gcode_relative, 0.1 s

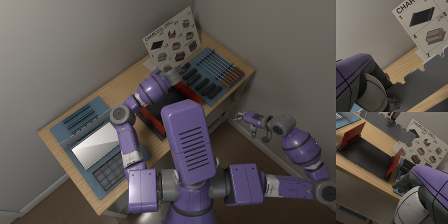R 320 -292 252, 0 0 -100, 82 57 0, 96, tips 15 -12 123, 21 106 124, 4 106 125, -13 107 122. L 627 105 216, 4 3 -100, -77 -63 -5, 0, tips 14 -38 124, 21 -50 125, 8 -50 125, -10 -43 56. Base. Camera -72 115 1222, 46 -4 -89, -6 -100 1

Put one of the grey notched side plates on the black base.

T2 G91 G1 X1.5 Y-1.3 Z-4.6 A0.9 B0.1 C-0.4 S0.0
